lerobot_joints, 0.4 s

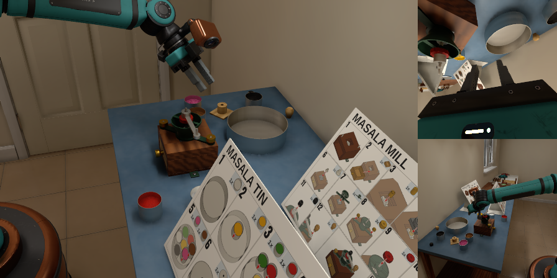R joints -1 4 102 -42 53 72, 787 -103 193, 42 -52 -74, 77 63 -1, 41. Camera 364 -1056 747, 34 74 -58, 91 -41 1
{"j1.pos": -1.3, "j2.pos": 4.3, "j3.pos": 101.8, "j4.pos": -41.9, "j5.pos": 53.1, "j6.pos": 71.5, "grip.pos": 37}

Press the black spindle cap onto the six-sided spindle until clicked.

{"j1.pos": -4.4, "j2.pos": 10.6, "j3.pos": 97.5, "j4.pos": -40.7, "j5.pos": 43.5, "j6.pos": 63.8, "grip.pos": 37}
